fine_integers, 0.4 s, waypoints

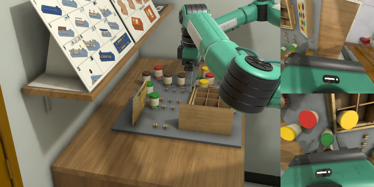R 586 -355 76, 1 0 -100, 0 100 0, 60. L 543 154 280, 0 0 -100, 0 100 0, 110. Base. Camera 425 1141 723, 25 -86 -44, -96 -27 -2
58640,-35515,7550,-20,31359,18,5976,54260,15356,28015,7,-31406,-63,11000,0,0,0

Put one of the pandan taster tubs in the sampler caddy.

58549,-35469,7290,-30,31343,98,5976,54217,15389,27997,13,-31405,-9,11000,-21,34,4
